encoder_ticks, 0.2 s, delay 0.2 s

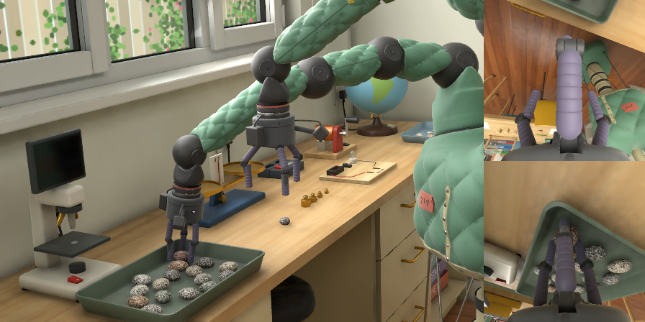R joints -3 80 9 32 -31 56 94, 756 -116 804, 14 -8 -99, -96 -26 -11, 40. L joints -9 39 5 88 -25 54 25, 585 115 1000, 0 0 -100, 0 -100 0, 102. Torso joints 260. Camera 976 1512 1406, -22 -95 -23, -97 24 -6
2012,2954,2152,2413,1697,2683,3114,40,1944,2491,2110,3046,1765,2659,2332,102,260

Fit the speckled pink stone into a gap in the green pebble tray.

2013,2958,2150,2409,1697,2683,3112,55,1944,2491,2110,3046,1765,2660,2332,102,260
